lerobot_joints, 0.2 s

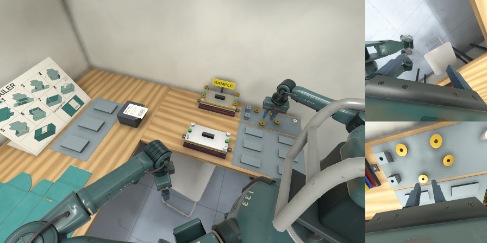R joints 84 70 -88 91 -93 85 -118, 467 -426 923, 2 -2 -100, -65 -76 0, 29. L joints 118 62 -112 135 -78 83 -26, 320 221 998, 0 0 -100, 100 -10 0, 110. Torso joints 390. Base. Camera 67 263 1654, 58 -26 -77, -39 -92 2
{"right_j1.pos": 83.9, "right_j2.pos": 69.5, "right_j3.pos": -88.3, "right_j4.pos": 90.8, "right_j5.pos": -93.5, "right_j6.pos": 85.2, "right_j7.pos": -118.0, "right_grip.pos": 26, "left_j1.pos": 118.3, "left_j2.pos": 61.9, "left_j3.pos": -111.9, "left_j4.pos": 134.6, "left_j5.pos": -78.4, "left_j6.pos": 83.3, "left_j7.pos": -26.1, "left_grip.pos": 100, "t1.pos": 390.5, "forward.pos": 0.0, "left.pos": 0.0, "turn_left.pos": 0.0}

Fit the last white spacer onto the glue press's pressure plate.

{"right_j1.pos": 82.4, "right_j2.pos": 74.4, "right_j3.pos": -87.8, "right_j4.pos": 87.2, "right_j5.pos": -93.1, "right_j6.pos": 83.9, "right_j7.pos": -126.3, "right_grip.pos": 26, "left_j1.pos": 118.3, "left_j2.pos": 61.9, "left_j3.pos": -111.9, "left_j4.pos": 134.6, "left_j5.pos": -78.4, "left_j6.pos": 83.3, "left_j7.pos": -26.1, "left_grip.pos": 100, "t1.pos": 390.5, "forward.pos": 0.0, "left.pos": 0.1, "turn_left.pos": 0.0}
